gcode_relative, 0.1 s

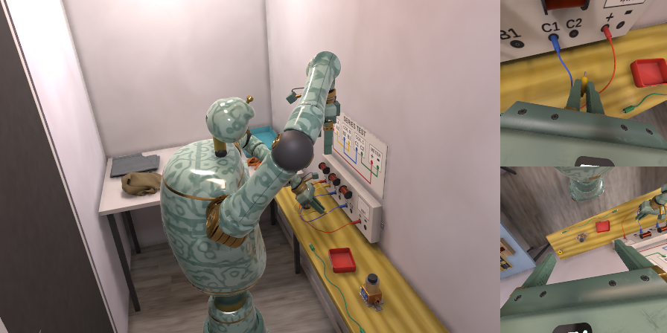R 333 -101 587, 0 0 -100, 0 100 0, 110. L 419 270 94, 62 -24 -75, -36 -93 0, 11. Base. Camera 80 -1139 1072, 3 89 -46, 99 -8 -8

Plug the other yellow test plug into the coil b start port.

T2 G91 G1 X5.3 Y16.6 Z2.0 A-0.1 B0.0 C4.0 S0.0
